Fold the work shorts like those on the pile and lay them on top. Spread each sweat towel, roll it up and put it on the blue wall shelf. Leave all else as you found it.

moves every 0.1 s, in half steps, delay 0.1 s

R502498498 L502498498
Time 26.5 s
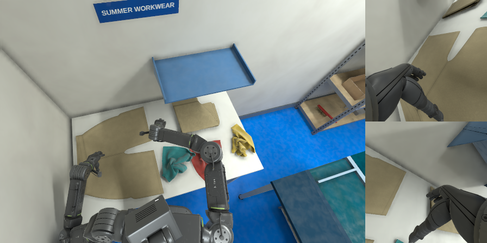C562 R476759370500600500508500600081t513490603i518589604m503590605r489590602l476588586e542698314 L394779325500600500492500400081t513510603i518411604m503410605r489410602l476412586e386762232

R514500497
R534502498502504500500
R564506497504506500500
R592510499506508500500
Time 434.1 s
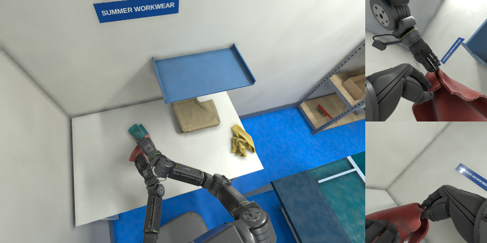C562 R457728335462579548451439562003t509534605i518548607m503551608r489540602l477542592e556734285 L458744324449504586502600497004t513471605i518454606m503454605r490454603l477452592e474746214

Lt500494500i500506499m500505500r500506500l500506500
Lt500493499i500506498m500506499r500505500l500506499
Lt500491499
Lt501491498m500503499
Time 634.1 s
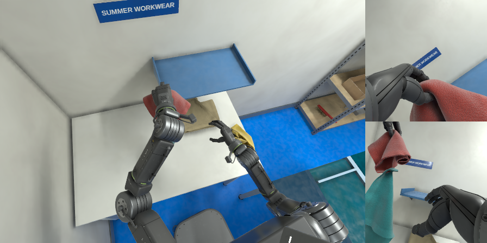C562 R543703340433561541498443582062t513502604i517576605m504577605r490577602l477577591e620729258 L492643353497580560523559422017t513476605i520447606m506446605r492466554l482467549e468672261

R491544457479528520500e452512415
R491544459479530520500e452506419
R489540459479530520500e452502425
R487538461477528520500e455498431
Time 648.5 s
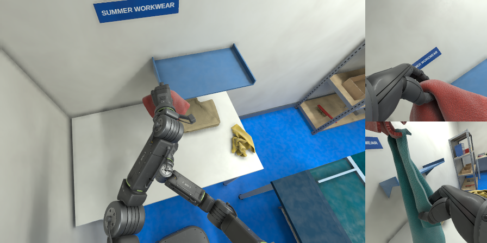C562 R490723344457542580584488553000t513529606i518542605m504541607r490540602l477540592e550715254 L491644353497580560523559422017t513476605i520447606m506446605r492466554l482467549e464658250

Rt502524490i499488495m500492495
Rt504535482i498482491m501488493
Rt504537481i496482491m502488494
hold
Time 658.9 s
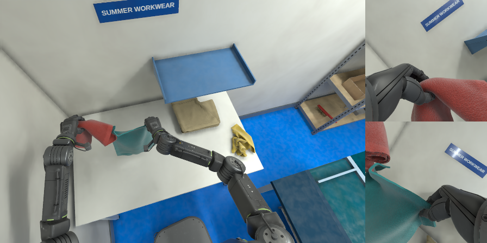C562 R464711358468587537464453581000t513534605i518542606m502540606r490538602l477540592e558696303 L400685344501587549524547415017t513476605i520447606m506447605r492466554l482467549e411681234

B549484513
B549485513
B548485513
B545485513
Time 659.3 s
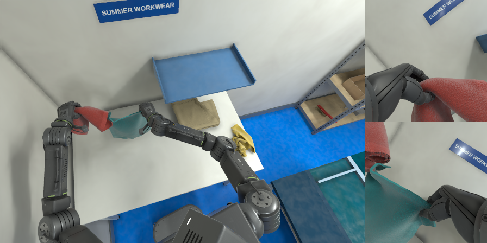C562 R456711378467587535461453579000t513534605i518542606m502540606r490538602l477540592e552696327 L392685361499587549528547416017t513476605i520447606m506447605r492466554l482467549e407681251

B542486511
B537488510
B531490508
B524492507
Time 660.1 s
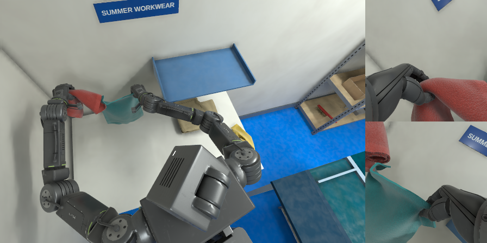C562 R445711400465588534457453577000t513534605i518542606m502540606r490538602l477540592e544696350 L382685380497587548532547418016t513476605i520447606m506447605r492466554l482467549e403681268

L504496496
hold
hold
hold
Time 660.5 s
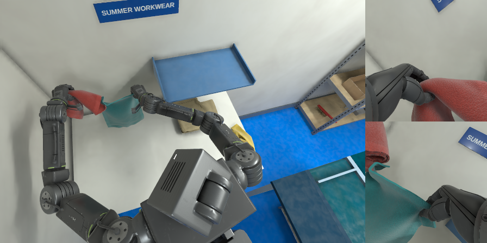C562 R445710399465587534458453577000t513534605i518542606m502540606r490538602l477540592e544696350 L382685379497587549532547418016t513476605i520447606m506447605r492466554l482467549e403681268

hold
hold
hold
hold
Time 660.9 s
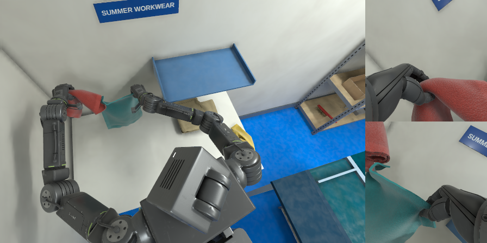C562 R445711399465587534457453577000t513534605i518542606m502540606r490538602l477540592e544696350 L382685380497587548532547418016t513476605i520447606m506447605r492466554l482467549e403681268

hold
hold
hold
hold
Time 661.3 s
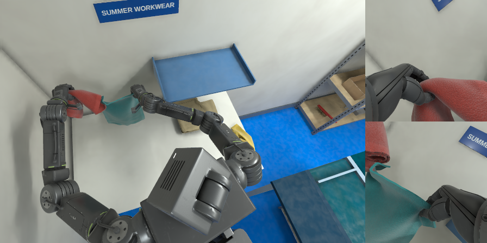C562 R445711399465587534457453577000t513534605i518542606m502540606r490538602l477540592e544696350 L382685380497587548532547418016t513476605i520447606m506447605r492466554l482467549e403681268

hold
hold
R501498510500502500500 L499498518500502500500
R499500520 L495500538498504500500
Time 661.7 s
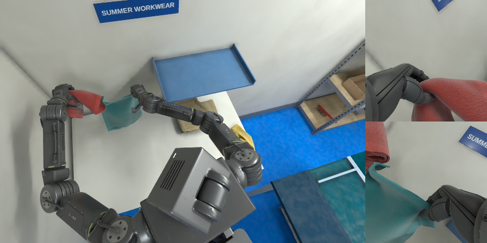C562 R445711399465587534458453577000t513534605i518542606m502540606r490538602l477540592e544696350 L382685380497587549532547418016t513476605i520447606m506447605r492466554l482467549e403680269

R498502524500504500500 L493502547498506500500
R498502522500504500500 L495506542498506500500
R499504514500504500500 L498506528498506500500
R502506506502504500500 L501510514498506500500
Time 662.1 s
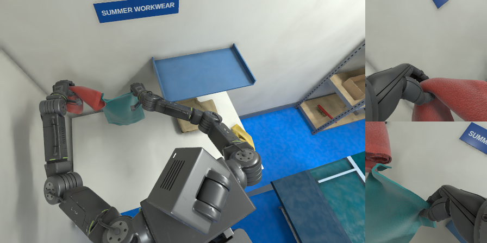C562 R444711403466588534459453578000t513534605i518542606m502540606r490538602l477540592e542695350 L381686387499588548529546416016t513476605i520447606m506447605r492466554l482467549e406677277

R504518496500504500500 L504526498496504500500
R505532490498504498500 L507544483496502498500
R507546481496504498500 L510564469494500498500
R508558475496504496500 L513576459492500499500
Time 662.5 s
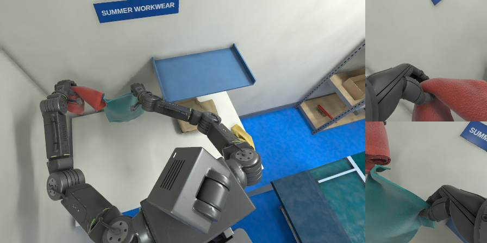C562 R444715403467588535461454580000t513534605i518542606m502540606r490538602l477540592e541697348 L381691387500589546527544414016t513476605i520447606m506447605r492466554l482467549e406680276

R510560469494502498500 L517576453492500499500
R514558465494502498500 L518568451492500499500
R515554461e511524485 L520562446494500496500
R517554457496502496500 L520556444
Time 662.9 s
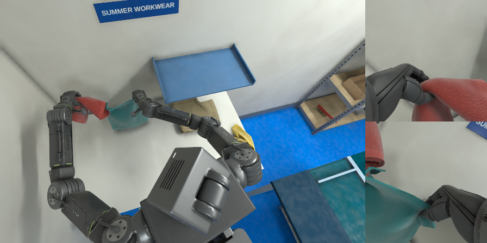C562 R445725398469589532461457582000t513534605i518542606m502540606r490538602l477540592e543702345 L383703380500591542528540413016t513476605i520447606m506447605r492466554l482467549e405687267

R517552453496500496500 L520554442496500498500
R518552447494500496500 L520550440494500498500
R518550443 L522550438494500498500
R520550440494500498500 L521548436494500498500
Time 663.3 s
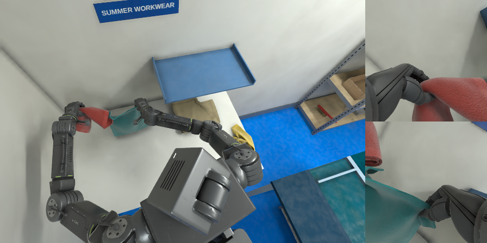C562 R448734390471591530461460583000t513534605i518542606m502540606r490538602l477540592e546707341 L386713370502592540529537412016t513476605i520447606m506447605r492466554l482467549e404692257

R522552438 L523548434494500498500e494514438
R522552438494502498500 L523548432e494510438
R521552436 L523548432494500498500
R522552438496502496500 L523548432494500496500
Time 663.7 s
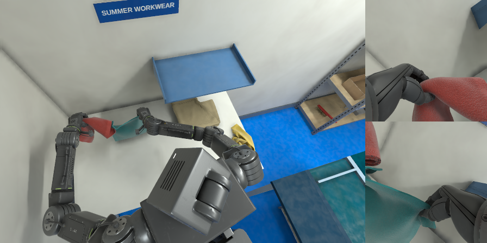C562 R451743380472592528461462584000t513534605i518542606m502540606r490538602l477540592e549712336 L389721359502593537529535411016t513476605i520447606m506447605r492466554l482467549e403694246

R520552438496500496500 L523550434
R520554440494500496500e512522475 L523552434494498498500
R520556442 L523554434494498498500
R520558444496500496500 L523554432494498498500
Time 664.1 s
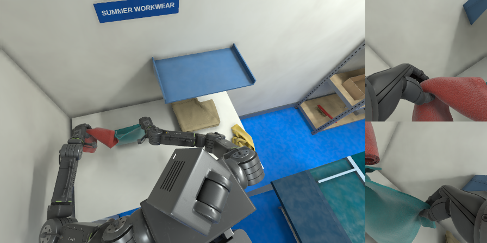C562 R454752370473593526461465585000t513534605i518542606m502540606r490538602l477540592e551716331 L392730348503594534530532410016t513476605i520447606m506447605r492466554l482467549e403696236

R522558442496500496500 L525556432492498497500
R522560442496500496500 L525558430492498497500
R524560442496500496500 L527558430492498497500
R524560442496500496500 L527560430
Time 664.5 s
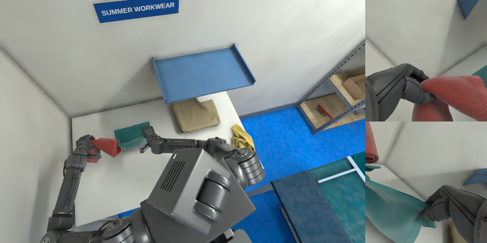C562 R457762361475594524460468586000t513534605i518542606m502540606r490538602l477540592e554720325 L396740337504595531532528409016t513476605i520447606m506447605r492466554l482467549e405697226

R524560444496498496500e510516471 L527558432494498498500
R524560446496498496500e508514473 L527560434492498499500
R524558450498500496500e508512475 L527558436492498497500
R523556452498500496500 L528556440492498497500
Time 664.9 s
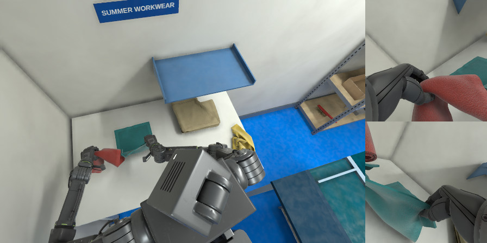C562 R461772351477595521459471586000t513534605i518542606m502540606r490538602l477540592e556723320 L400750326505596527533524409016t513476605i520447606m506447605r492466554l482467549e407698218

R523554456498498496500 L528554442494498496500
R523552458 L526550446494498498500
R525550462500498498500 L528550448494496498500
R526548466500498498500 L529544454494496498500
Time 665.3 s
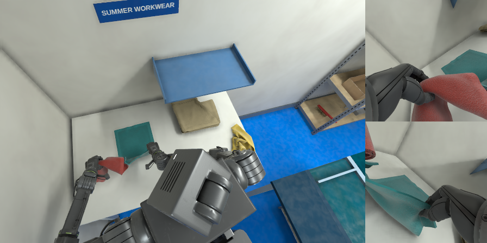C562 R464781344479596520458472586000t513534605i518542606m502540606r490538602l477540592e557725316 L404759316506597524535520409016t513476605i520447606m506447605r492466554l482467549e411699212

R518534477 L522530468
R511518487 L513516483
hold
hold
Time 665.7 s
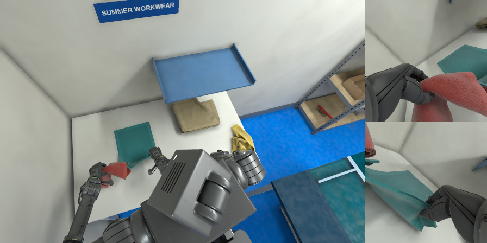C562 R467787341479596520457473586000t513534605i518542606m502540606r490538602l477540592e558726314 L407764311506597522536518409016t513476605i520447606m506447605r492466554l482467549e413701210

hold
hold
hold
hold
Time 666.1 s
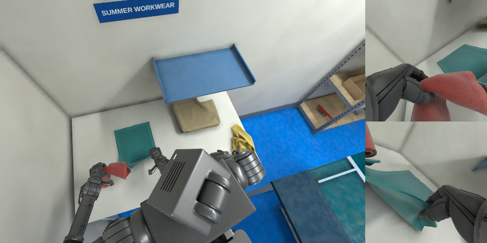C562 R467787341480596520457473586000t513534605i518542606m502540606r490538602l477540592e558726314 L407764311506597522536518409016t513476605i520447606m506447605r492466554l482467549e413701209

hold
hold
hold
hold
